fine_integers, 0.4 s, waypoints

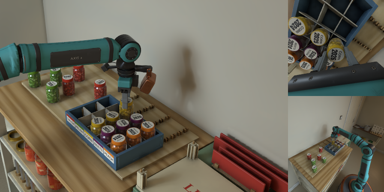R 781 68 145, 0 0 -100, 46 89 0, 49. Camera 371 -1114 946, 32 79 -53, 93 -36 3
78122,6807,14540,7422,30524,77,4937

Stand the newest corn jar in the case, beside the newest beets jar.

78146,6878,10530,7417,30510,84,3948
